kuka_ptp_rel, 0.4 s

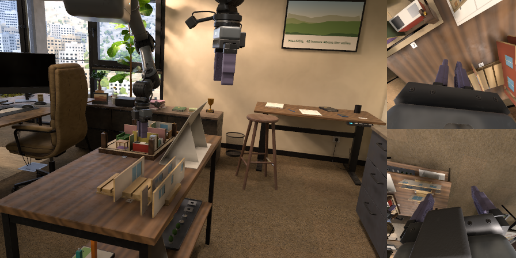R joints -33 127 9 125 -49 9 143, 367 -388 480, 0 0 -100, 0 -100 0, 94. L joints 21 50 -93 113 -36 -57 -26, 135 197 159, 0 0 -100, 52 -85 0, 19. Torso joints 766. Base. Camera 205 -1151 544, 12 96 -25, 99 -11 5

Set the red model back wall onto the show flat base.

L: PTP_REL {A1 -2.34, A2 -15.35, A3 13.15, A4 -8.88, A5 -20.01, A6 -3.81, A7 20.35}
